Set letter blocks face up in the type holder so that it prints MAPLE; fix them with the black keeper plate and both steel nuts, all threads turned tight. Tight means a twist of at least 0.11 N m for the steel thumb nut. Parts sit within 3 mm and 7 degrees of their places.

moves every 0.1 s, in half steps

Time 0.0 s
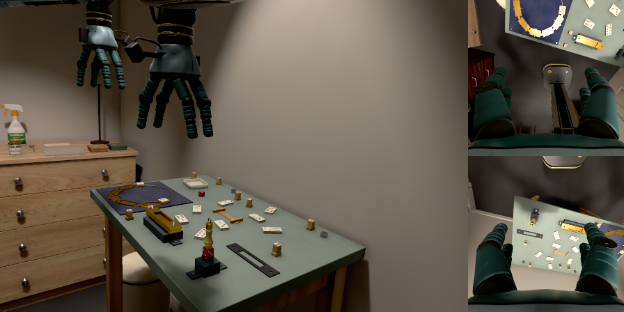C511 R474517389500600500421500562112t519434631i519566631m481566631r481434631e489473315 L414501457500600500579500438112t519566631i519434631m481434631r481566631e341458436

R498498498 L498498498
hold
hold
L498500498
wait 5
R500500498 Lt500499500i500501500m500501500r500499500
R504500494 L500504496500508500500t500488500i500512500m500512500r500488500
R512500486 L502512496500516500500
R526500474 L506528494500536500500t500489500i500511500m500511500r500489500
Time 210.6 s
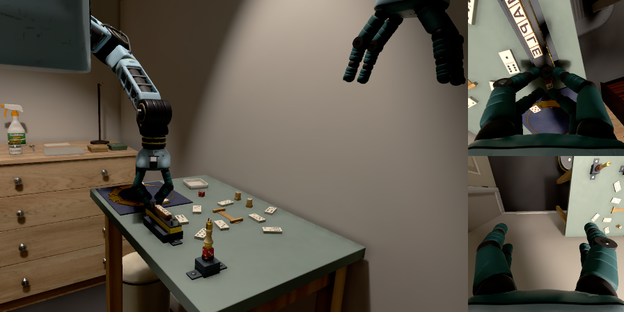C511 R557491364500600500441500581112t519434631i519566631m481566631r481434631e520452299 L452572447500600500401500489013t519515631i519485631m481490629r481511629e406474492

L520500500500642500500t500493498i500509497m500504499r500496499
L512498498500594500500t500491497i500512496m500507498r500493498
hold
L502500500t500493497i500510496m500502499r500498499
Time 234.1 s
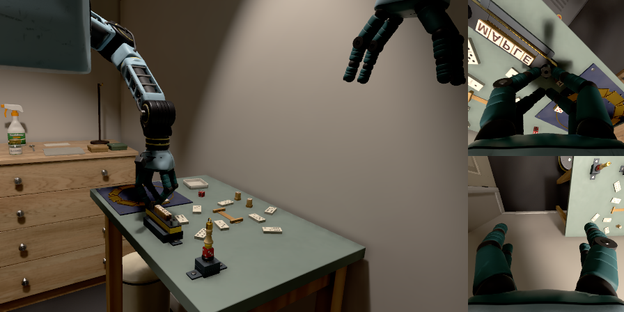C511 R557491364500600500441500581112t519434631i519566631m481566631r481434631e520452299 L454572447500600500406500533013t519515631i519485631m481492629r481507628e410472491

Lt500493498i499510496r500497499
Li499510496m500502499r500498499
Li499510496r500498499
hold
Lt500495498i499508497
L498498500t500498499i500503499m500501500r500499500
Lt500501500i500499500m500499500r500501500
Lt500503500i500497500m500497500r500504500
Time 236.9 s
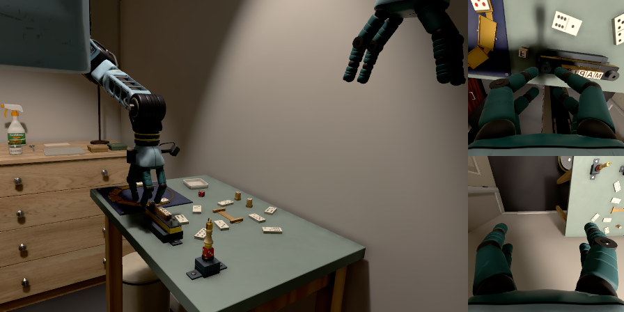C511 R557491364500600500441500581112t519434631i519566631m481566631r481434631e520452299 L449569439500600500576500435023t519520631i519481631m481481631r481519631e397488489

L508524490500410500500
L504524496500450498500
hold
hold
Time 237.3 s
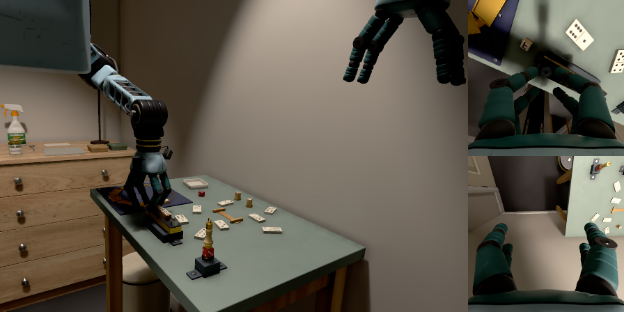C511 R557491364500600500441500581112t519434631i519566631m481566631r481434631e520452299 L450572439500600500591500460023t519520631i519481631m481481631r481519631e397491487

hold
L498500500
hold
Lt500495500i500505500m500504500r500496500
hold
Lt500495500r500496500
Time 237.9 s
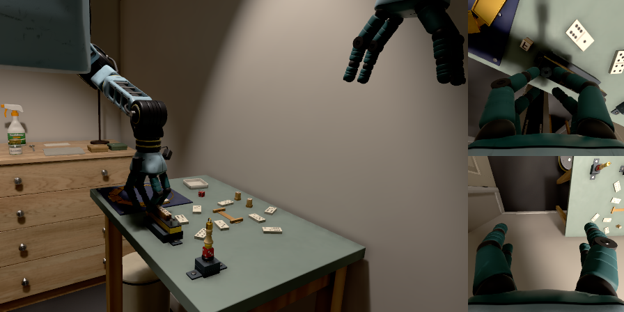C511 R557491364500600500441500581112t519434631i519566631m481566631r481434631e520452299 L450572439500600500592500460016t519517631i519484631m481483631r481517631e397491487

Lt500498499i500503499m500502499
Lt500493497i500511495m500510496r500490496
Lt500488495i500520491m500518492r500482492
L498500500500508500500t500486494i500523489m500520491r500480490
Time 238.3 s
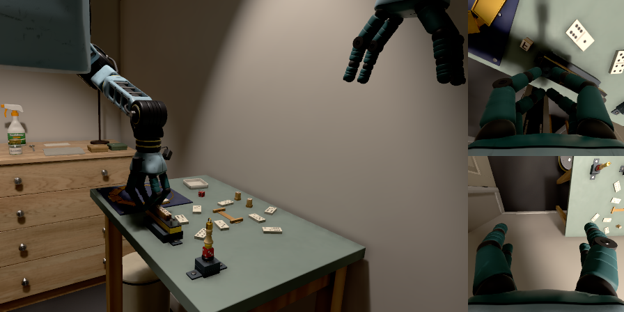C511 R557491364500600500441500581112t519434631i519566631m481566631r481434631e520452299 L450572439500600500592500460012t519515630i519486630m481494627r481506627e397491487

L492498504500550500500t500485494i500523489m500515493r500485493
L486498508502598500500i500522490m500512494r500488494
L484498516502638500500t500486495i500521490m500511495r500489495
L484498520500658500500t500487495i500520491m500510495r500490495
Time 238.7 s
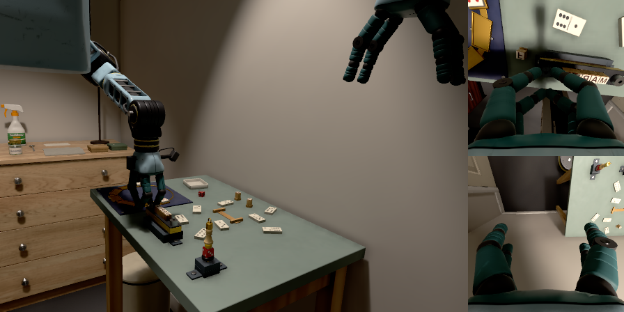C511 R557491364500600500441500581112t519434631i519566631m481566631r481434631e520452299 L448572440500600500562500421011t519514630i519486630m481494627r481506627e397489489

L488498524500664500500t500489496i500519492m500509496r500491496e512454518
L492498526500666500500t500490496i500518493m500507497r500493497
L498498526500668500500t500491496i500516493m500506497r500494497
L504498526500668500500t500491497i500515494m500505498r500495498
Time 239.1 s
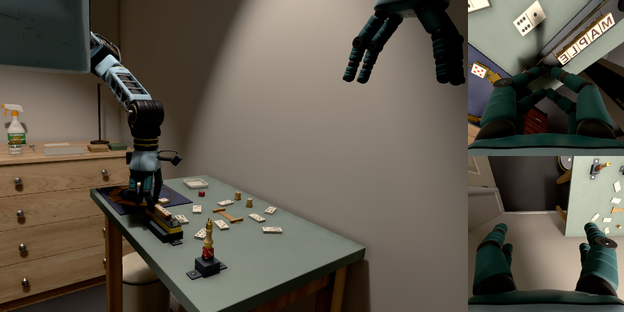C511 R557491365500600500441500581112t519434631i519566631m481566631r481434631e520452299 L448572444500600500478500403012t519514630i519486631m481494627r481506627e399482491

L510500524500668502500t500492497i500514494m500504498r500496498
L514500522500668500500m500503499
L520498516500668500500t500493498i500513495r500497499e544460502
L522498512500668500500i500512495m500502499e550462497
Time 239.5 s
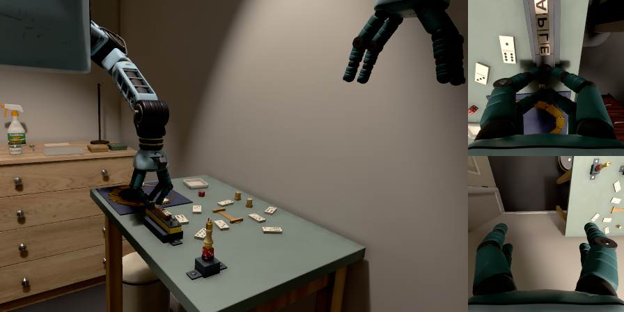C511 R557491364500600500441500581112t519434631i519566631m481566631r481434631e520452299 L450572447500600500415500447012t519514631i519486631m481494628r481506628e403476492

L524498506502668500500r500498499e556458495
L524498502502660500500i500511496m500502499
L518498500500618500500t500494498i500510497m500501500r500499500
L510500498500570500500i500509497m500500501r500499500
